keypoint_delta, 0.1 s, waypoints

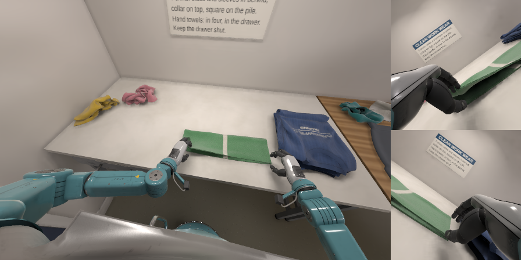R 337 519 257, -6 81 59, 16 -57 81, 32, tips 15 23 124, 21 71 125, 4 71 125. L -35 520 313, 28 82 50, -18 55 -81, 32, tips 15 -23 124, 21 -70 126, 4 -70 125. Base. Head 10 50. Camera 1393, 0 77 64, 100 0 0

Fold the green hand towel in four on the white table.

R500470490501497504499503496t500500500i500500499m500499500 L495464507496506478504518474t500500500i500500500m500501500 B500501500
